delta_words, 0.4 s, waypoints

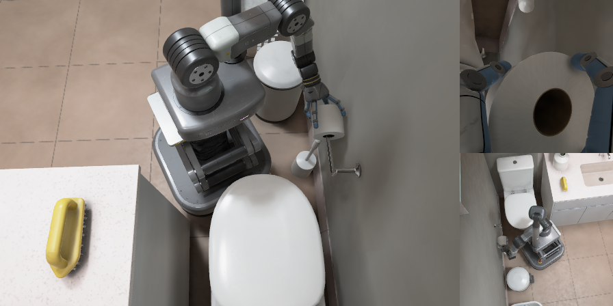R 306 1034 509, 39 60 -70, 79 -61 -9, 96, tips 0 -44 125, 55 0 123, 0 66 122, -89 0 113. Camera 1096, -3 94 34, 100 3 0

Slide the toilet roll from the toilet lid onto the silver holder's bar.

R right 3 down 11 near 70 tipnear 8 tipright 7 close 14t500515498i500500500m500484503r501500500
